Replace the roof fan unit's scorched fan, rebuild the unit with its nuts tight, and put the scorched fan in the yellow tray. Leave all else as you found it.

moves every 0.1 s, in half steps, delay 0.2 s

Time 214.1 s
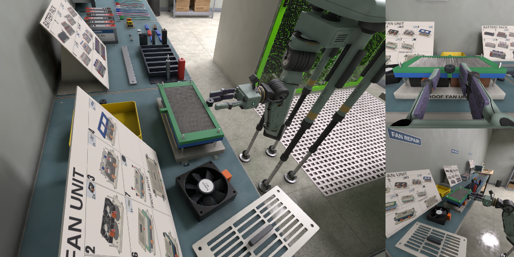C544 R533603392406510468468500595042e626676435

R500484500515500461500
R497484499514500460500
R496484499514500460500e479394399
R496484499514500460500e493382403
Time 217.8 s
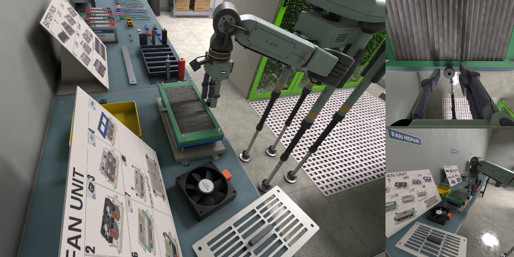C544 R526600389500600500468500595042e612565393

R500500500500500500473
hold
hold
hold
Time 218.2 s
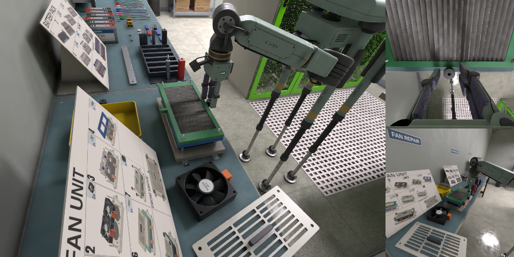C544 R526600389500600500468500595037e612565393

hold
hold
hold
hold
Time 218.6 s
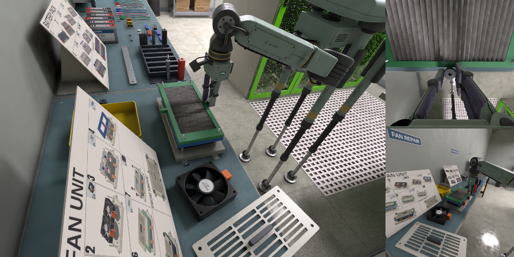C544 R526600389500600500468500595024e612565393

R500496500
R505476503
R515456506
R540456512
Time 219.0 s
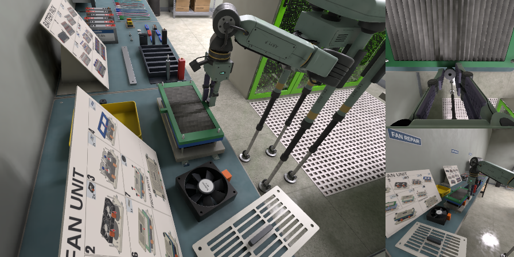C544 R526598390500600500468500595023e612564393

R559472518
R554494518
R536510513
R517516507
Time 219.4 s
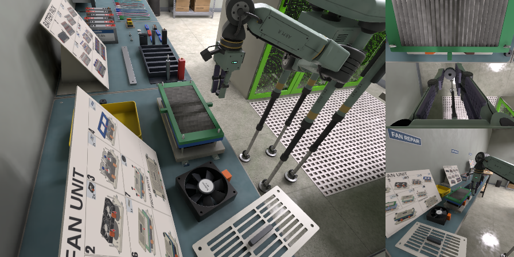C544 R535592393499600499468500595023e621561393

hold
hold
hold
R500500500 B503501500
B511503500
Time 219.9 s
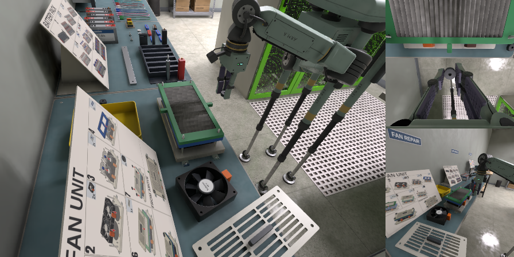C544 R537594394500600500468500595023e623562392

B524506500
B538510500
B549513500
B557516500
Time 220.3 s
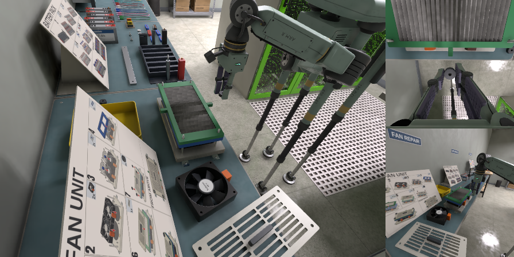C544 R533593390500600500468500595023e616562387

B562517500
B566518500
B565518500
B562517500
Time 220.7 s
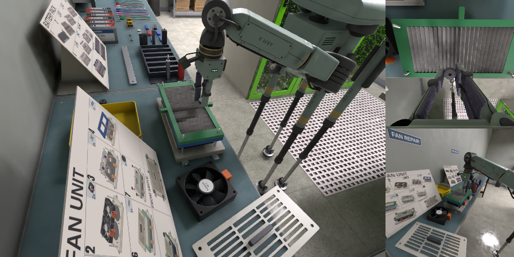C544 R512594376500600500468500595023e595562373

B555515500
B545512500
B535509500
B522506500
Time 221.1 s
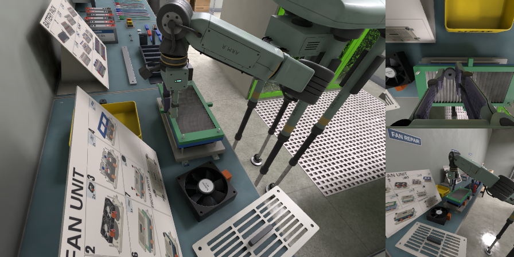C544 R491594362500600500468500595023e575562359

hold
hold
hold
hold
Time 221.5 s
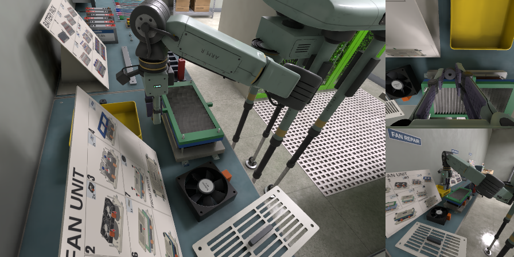C544 R484594357500600500468500595023e570562356

hold
hold
hold
R502532499500498500500
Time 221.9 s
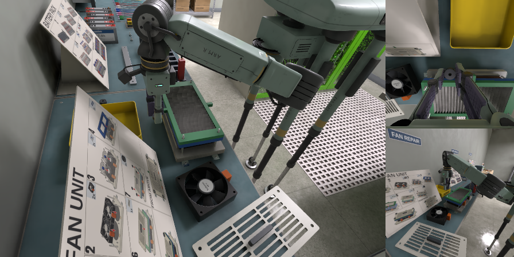C544 R485594358500600500468500595023e570562356

R502566499500494500500
R504598499500492500500
R504604499500492500500
R504588499500494500500
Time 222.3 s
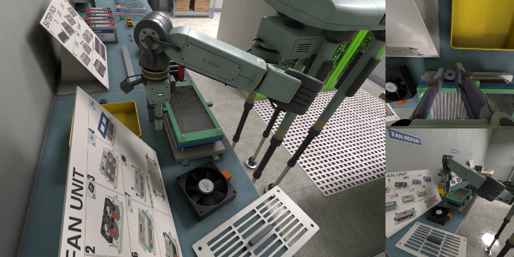C544 R485605357500600500464500593023e572567354

R502564499500496500500
R500538500
R500528500
hold
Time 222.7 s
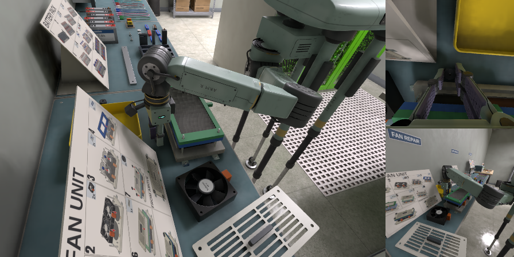C544 R485620357500600500461500592023e574573352

hold
R500500500
hold
R500500500500500500513
hold
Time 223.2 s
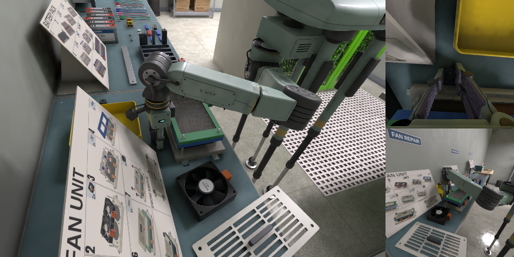C544 R485621357500600500461500592023e575574352

hold
hold
hold
hold
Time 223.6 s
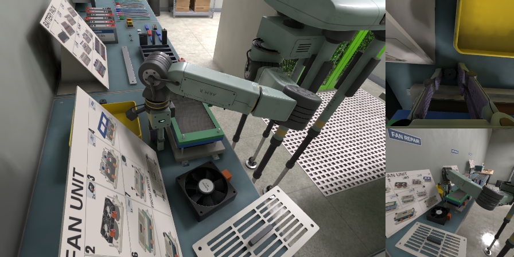C544 R485621357500600500461500592036e575574352

R500496500
R500474500
R500444500
R501408502
R504390505500506500500
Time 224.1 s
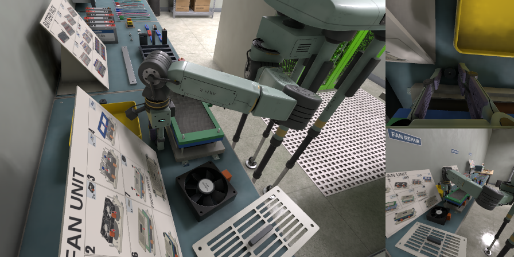C544 R485618357500600500461500592036e574571353

R505392509500546500500
R506404511500588500500
R508418516500614500500e490468514
R513426527499618498500e494470513
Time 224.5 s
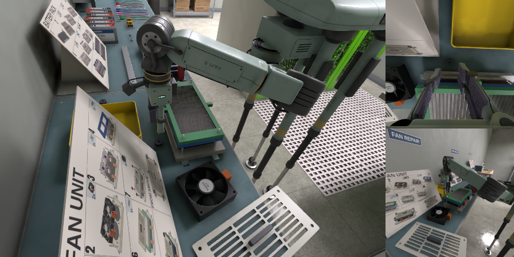C544 R486597358500600500481500598036e572563355

R527442544499622498500e510472511
R539468554499620498500e524488503
R556488553500620500500e544494500
R565496550502618499500e556500498
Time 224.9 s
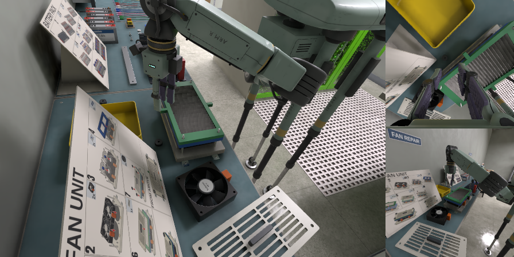C544 R490583365500600500560500580036e574558357

R573500548501620497500e563500500
R572502546499618498500e563498505
R574502545500620500500e565500506
R575504543502620499500e568498509
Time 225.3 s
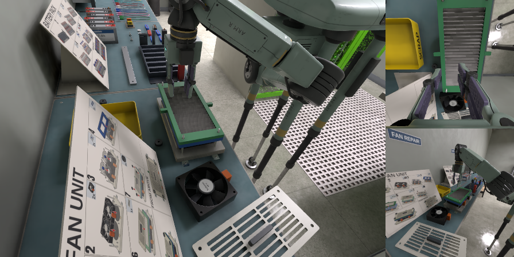C544 R503582375500600499600500510036e586558358

R575506543501618497500e561508505
R573514541501614497500e557514506
R571530542501602497500e564514510
R565546537501582497500e571510517
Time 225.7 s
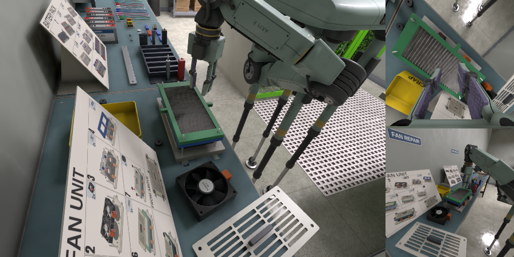C544 R518583384499600499574500433036e599559359

R544564525502548499500e556518511
R521572512502518499500e534530499
R505562503e513528494
R500544500
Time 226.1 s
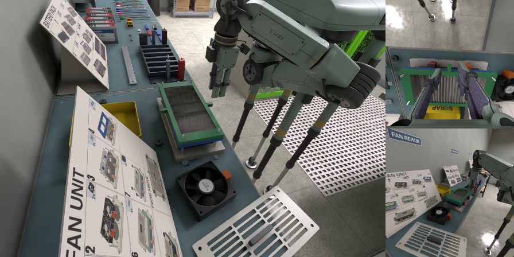C544 R529593391499600500534500406036e610563361

R496528499
R493520498500500500500
R493510498
R496504499
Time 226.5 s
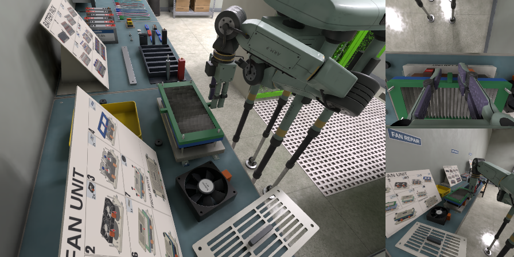C544 R529602391500600500534500406036e610566360

hold
R500500500
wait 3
R500500500500500500463
hold
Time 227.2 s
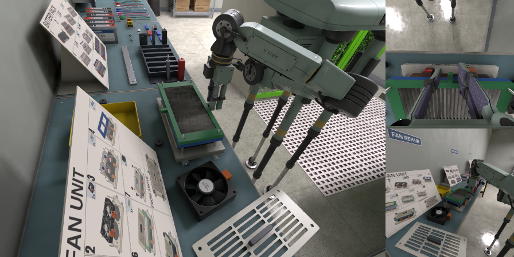C544 R528603391500600500534500406036e610566359

hold
hold
hold
hold
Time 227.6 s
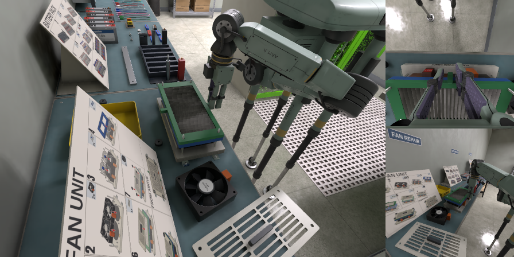C544 R528603391500600500534500406017e610566359

hold
hold
hold
hold
